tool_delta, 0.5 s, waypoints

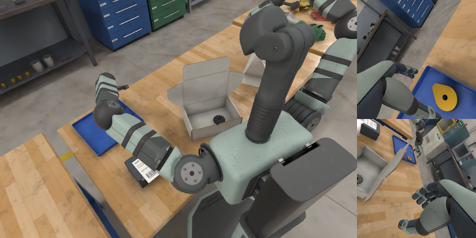R 286 450 833, 0 100 -1, -100 0 6, 44, tips 12 12 105, 18 68 105, 3 68 105, -11 68 102. L -384 731 764, 0 100 0, 49 0 -87, 81, tips 12 8 104, 20 -87 105, 6 -87 105, -8 -34 55. Base. Camera 814, -5 76 65, 100 7 0

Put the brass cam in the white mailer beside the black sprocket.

R500500500500500500501t500500500i500500500m500500500r500499500 L501502565500501504500t500500500i500500500m500501500r500500499 B500500500
